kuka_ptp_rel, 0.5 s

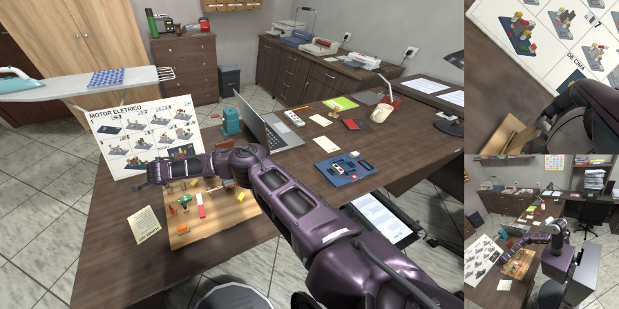R joints 76 -4 -102 68 42 -62 80, 552 154 68, 1 2 -100, 98 18 1, 15, tips 13 19 105, 12 57 106, 5 36 62, -8 34 56, -18 33 50. Torso joints 661. Base. Head -13 46. Camera 130 -18 614, 68 -15 -72, -22 -98 0

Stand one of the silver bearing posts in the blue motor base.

PTP_REL {A1 0.62, A2 0.69, A3 1.82, A4 1.63, A5 0.22, A6 -1.84, A7 -0.90}
GRIP(0.0)
SET_thumb({thumb_x 3.0, thumb_y 30.3, thumb_z -12.8})
SET_index({index_x 5.8, index_y -26.8, index_z -13.2})
SET_middle({middle_x 0.1, middle_y -0.6, middle_z -5.5})
SET_ring({ring_x 0.1, ring_y -0.8, ring_z -3.7})
SET_little({little_x 0.8, little_y 1.0, little_z -3.6})
SET_torso({t1 0.9})
